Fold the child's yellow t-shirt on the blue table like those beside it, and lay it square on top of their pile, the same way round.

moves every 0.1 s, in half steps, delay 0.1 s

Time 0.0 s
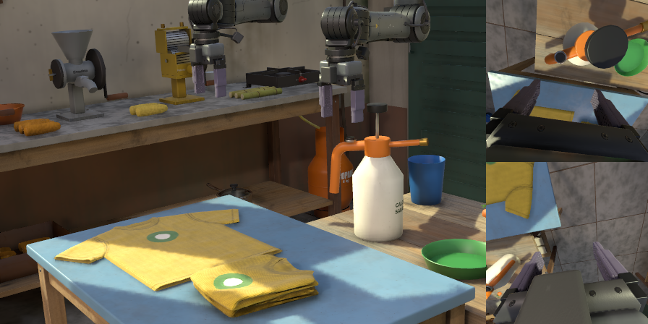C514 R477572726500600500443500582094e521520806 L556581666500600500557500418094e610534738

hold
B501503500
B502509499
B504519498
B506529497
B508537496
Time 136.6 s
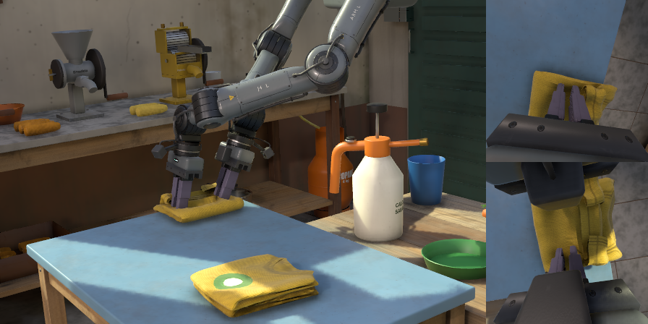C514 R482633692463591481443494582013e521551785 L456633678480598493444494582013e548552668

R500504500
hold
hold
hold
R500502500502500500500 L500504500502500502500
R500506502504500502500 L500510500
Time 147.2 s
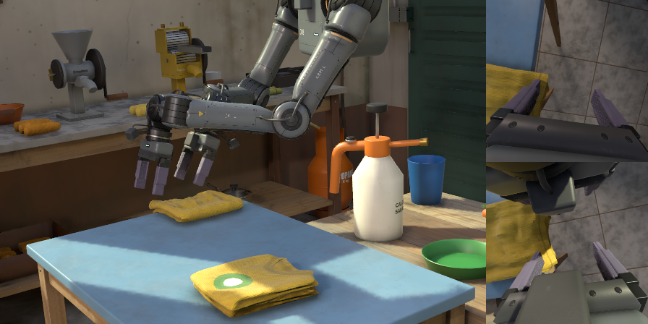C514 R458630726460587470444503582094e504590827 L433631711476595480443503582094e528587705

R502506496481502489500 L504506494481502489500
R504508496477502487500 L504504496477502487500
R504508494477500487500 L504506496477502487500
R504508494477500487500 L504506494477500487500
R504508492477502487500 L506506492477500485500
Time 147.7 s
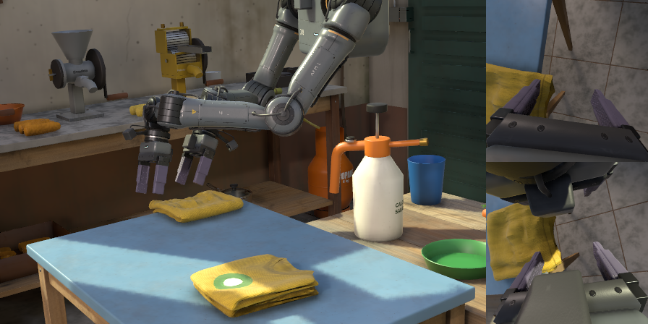C514 R459632725468584457445521581094e509593830 L434632709484592465445521581094e523584704

R504508492477502487500 L506506492477502485500
R504508494477502485500 L506506492477502487500
R504506492475502485500 L506506492477502487500
R506506492477500487500 L505506490477502487500
R506508492477500487500 L505506490477500487500
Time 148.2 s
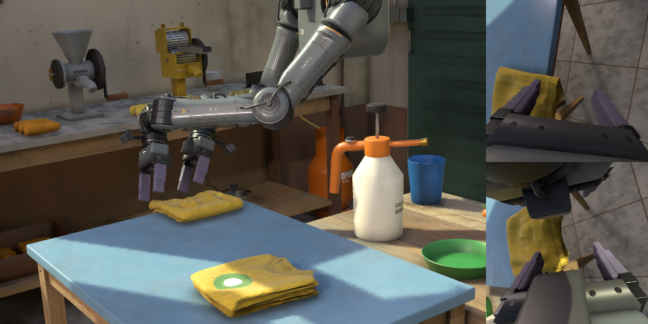C514 R460633723477576439451545575094e515596832 L435634707494584446450545574094e517579705

R506508492477502487500 L508506492477500487500
R506506492477502487500 L508506492479502487500
R506508492477502487500 L507506490477502487500
R505506490477502487500 L505506490477502487500
R505506490477502487500 L506506492477502487500
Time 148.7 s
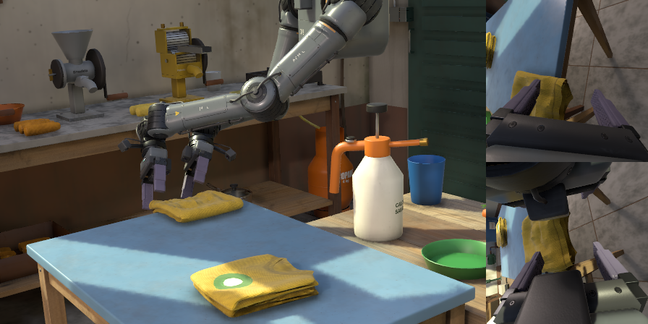C514 R461635720484563424458565563094e520598833 L437636704503570429458566563094e510573709

R505506490475500487500 L507506490477500485500
R507508490477500487500 L507506490479500485500
R507508490479502487500 L507506490481502489500
R509510487481502489500 L509508485481502491500
R513512483 L513512483
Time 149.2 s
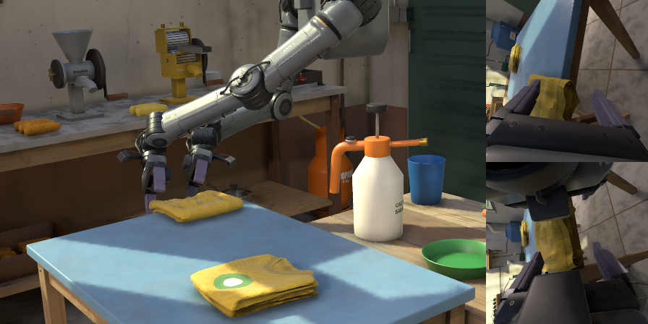C514 R463637718490547412468582547094e523598832 L439637701510553416467582548094e504567719

R513514481 L513514483498500498500
R513514479 L513514477
R515514479500500500500 L515514477
R515510481 L515510481
R513506483 L513506483
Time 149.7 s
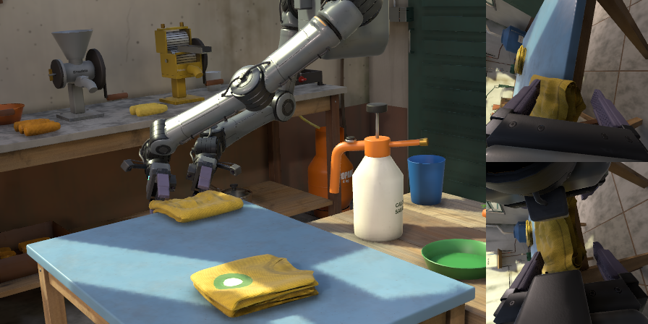C514 R466641712491543410470585544094e524598828 L442641696511549413470585544094e506568717

R509504485 L509504485
R507504488 L509504485
R508502492 L506502492
hold
L500500502
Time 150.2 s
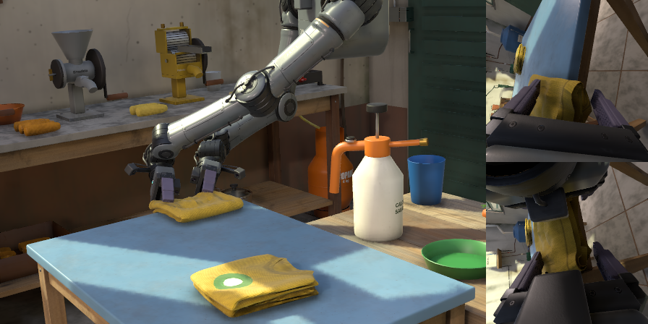C514 R469642709491543410470585544094e526598826 L445642692511549413470585544094e508571713

hold
hold
R500498498500500500494 L500498500500500500494
R500498498500500500485 L500498500500500500485
R498496498 L500496500
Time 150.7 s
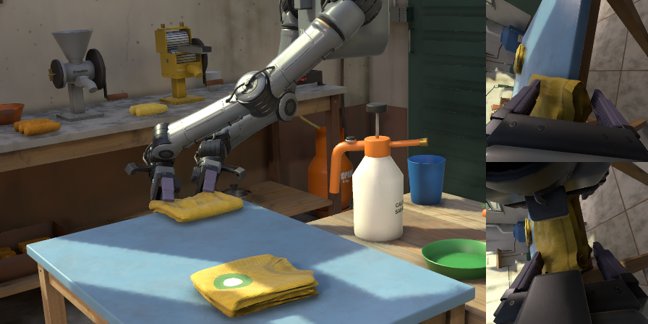C514 R469642708491543410470585544094e526598826 L445642692511549413470585544094e508571712

R498494500500500500476 L500494500500500500476
R498492502 L498494502
R496490506500500500490 L496492506500500500490
R495490510 L495490510
R493490510500500500490 L493488512500500500490
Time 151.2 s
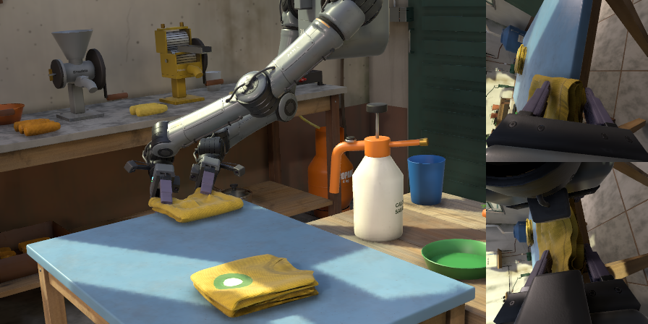C514 R468640709491543410470585544060e526598826 L445640693511549413470585544060e508571712

R493488510 L493488510500500500491
R493488510500500500490 L492488508500500500490
R494492508500500500490 L494490506498500500490
R496490506500500500492 L496490506498500500484
R498490502 L498490504500500500500
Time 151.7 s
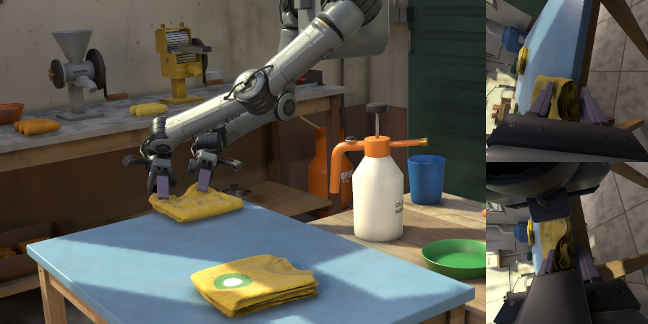C514 R467637712490543410470585544040e525598828 L443637695511548413470585543041e507570714

R498492500500500500489 L498492500500500500490
R498492498 L500494498500500500493
R500492500500500500486 L500494500500500500491
R502494500 L502496500
R502498498 L502496498500500500503
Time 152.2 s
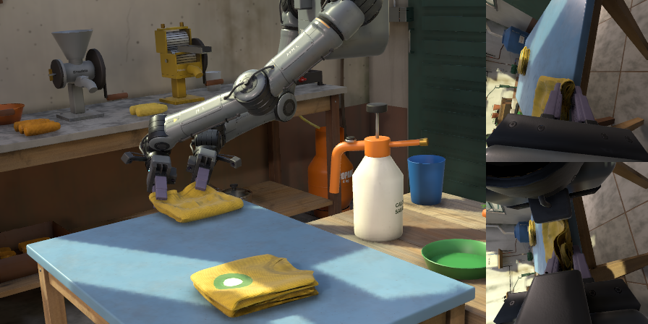C514 R466635712490543410470585544024e525599828 L443635696511548413470585543021e507570713

R504500496 L502498496
R504498494 L504498494
hold
hold
hold
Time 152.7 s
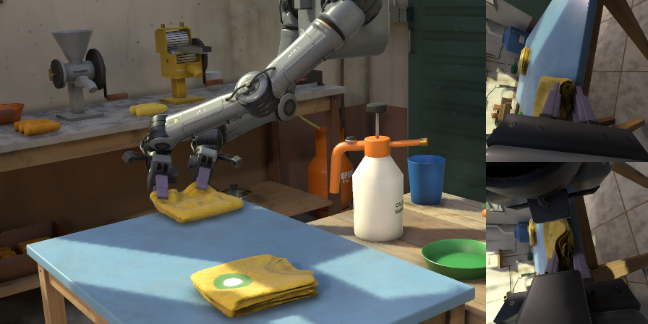C514 R467634711490543410470585544024e525599828 L443634695511548413470585544024e508571712

hold
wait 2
R502500498 L502498498
R502498496 L502498496
R504498496 L504498494
R504498496500500500492 L504498494500500500490
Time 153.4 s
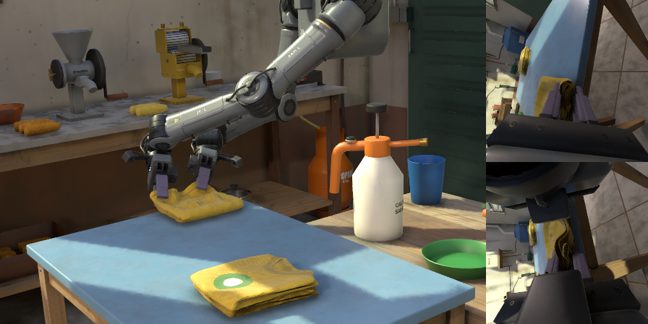C514 R467634711490543410470585544024e526599828 L443634695510548413470585544024e508571711

L504500496500500500490
R502500498 L502500498500500500490
R502500498
L500500500500500500503
hold
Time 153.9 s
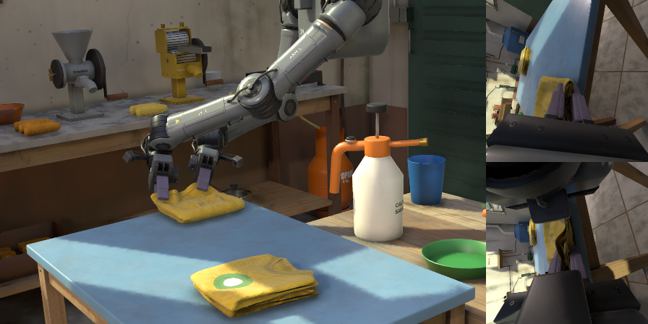C514 R468634710490543410470585544016e526599827 L444634694510548413470585544018e509572710

R500500500500500500495 L500500500500500500492
hold
hold
hold
R500500500500500500494 L500500500500500500495
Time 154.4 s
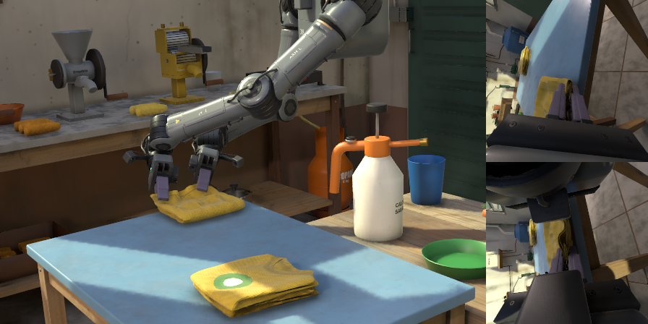C514 R468634710490543410470585544011e526599827 L444634694510548413470585544011e509572710

R500500500500500500494 L500500500500500500495
L500500500500500500495
L500500500500500500495
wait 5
R500498500 L500498500
R500490500e494492504 L500490500e502494498
R500478500e494480504 L500478500e502480498
R498468500e498468500 L500468500e500468500
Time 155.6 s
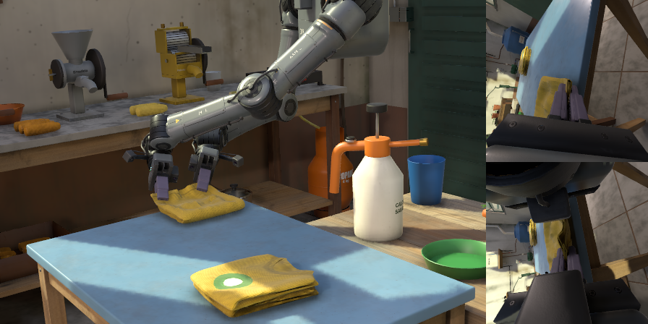C514 R468633710491543410470585544008e526598828 L444633694510548413470585544009e510572710

R498460500e500462498 L500460500e500462500
R500452500e500460500 L500452500e502462498
R500450500e500460500 L500450500e504462496
R500456500e500460500 L500456500e502460498
R500460500e500458500 L500460500e500458500
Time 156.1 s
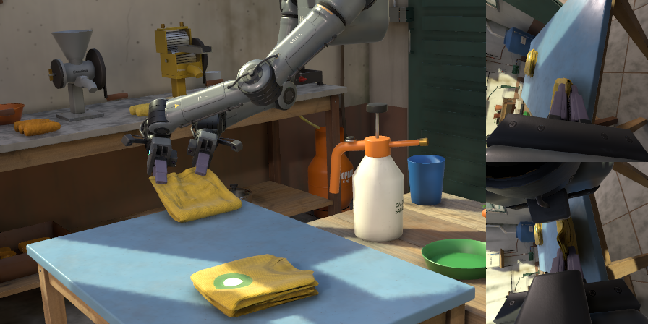C514 R468621710490543410470585544008e525588828 L444621694510549413470585544009e510562709

R500460500e500458500 L500460500e498458502
R500458500e500460500 L500458500e500458500
R500458500e500460500 L500458500e500460500
R500460500e500460500 L500460500e500458500
R500460500e500460500 L500460500e500458500
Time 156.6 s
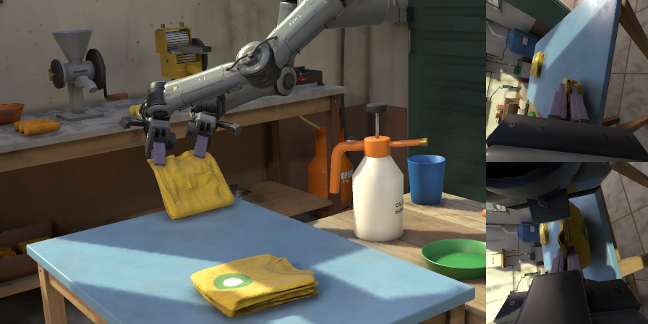C514 R468610710490543410470585544008e525577828 L444610694510549413470585544009e510551709

R500460500e500458500 L500458500e500458500
R500458500e500458500 L500458500e500458500
R500460500e500458500 L500460500e500458500
R500460500e500458500 L500462500e498458502
R500460500e500460500 L500460500e498458500
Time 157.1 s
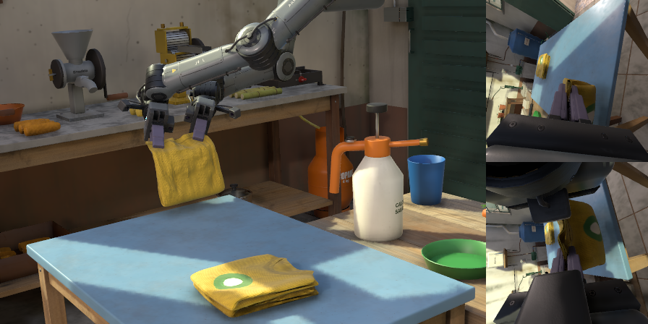C514 R468598710490543410470585544008e525565828 L444599694510549413470585544009e510539709

R500458500e500460500 L500458500e500460500
R500460500e500460500 L500458500e500460500
R500460500e500460500 L500460500e500460500
R500462500e500460500 L500464500e498458502
R500470500e498460500 L500470500e496456504
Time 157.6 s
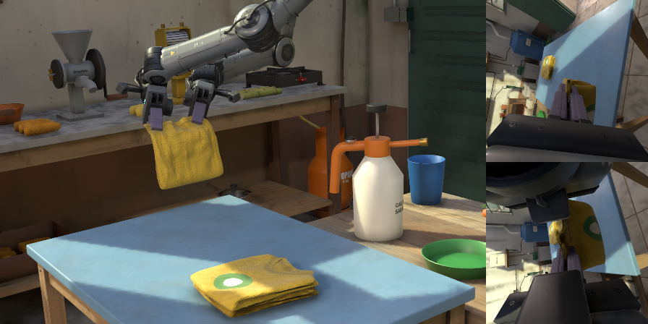C514 R468587710490543410470585544008e525554828 L444587694510549413470585544009e510528709

R500480500e498466500 L500478500e496464504
R500490500e500484500
hold
hold
hold
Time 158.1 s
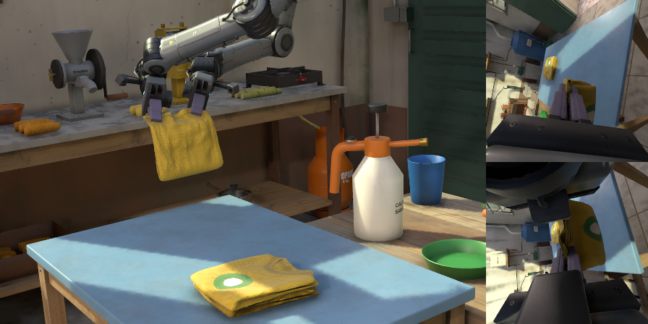C514 R468583710490543410470585544008e525547828 L444583694510548413470585544009e509521710

hold
hold
hold
hold
B498504500
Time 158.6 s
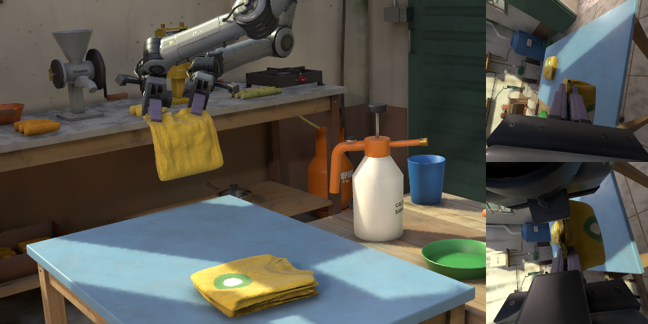C514 R468583710490543410470585544008e525548828 L444583694510548413470585544009e510521710

B495513500
B491523500
B486533500
B482542500
B480549499
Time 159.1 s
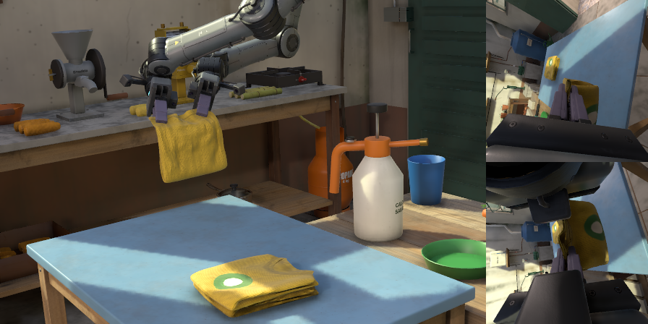C514 R473583702490543410470585544008e531548820 L449583686510549413469585544009e515521702

B478554499
B476558500
B475560500
B475561499
B476559499
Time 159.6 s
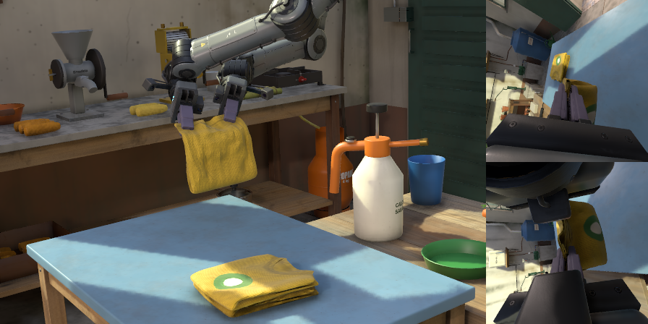C514 R492583675490543410470585544008e550548793 L468583659510548413470585544009e534521675

B478555500
B480549500
B482543500
B485535500
B489526500
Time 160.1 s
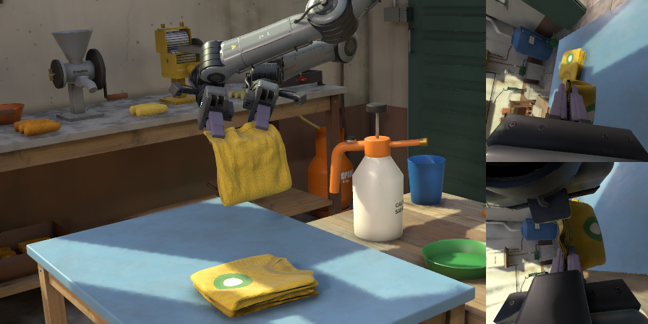C514 R510583649490543410470585544008e568548767 L486583633510548413470585544009e552521649

B494515500
B498506501
B500500508
B500499521
B500500536
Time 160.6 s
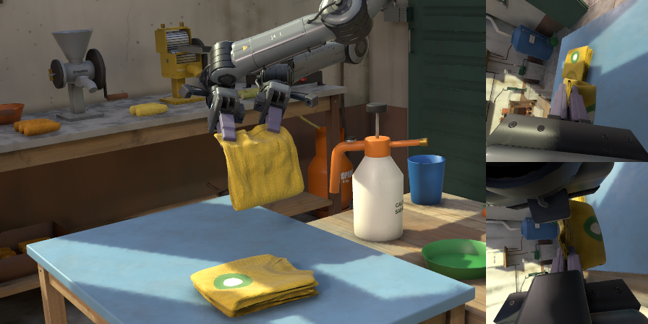C514 R515583642491543410470585544008e572548760 L491583626511549413469585544009e557521642

B500500549
B500500559
B500500566
B500501570
B500501572
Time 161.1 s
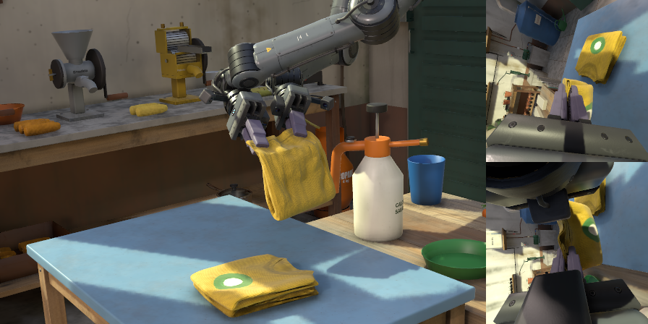C514 R531583624508543410462585537008e564548751 L511583604527549417462585537009e572521632

B500500570
B500500566
B500500558
B500500548
B500500535
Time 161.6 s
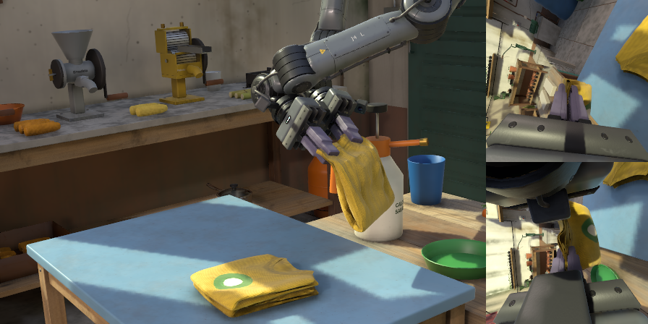C514 R557583605531543415454585526008e557548736 L543583580547549427454585526009e595521623

B500500522
hold
hold
B500500500
hold
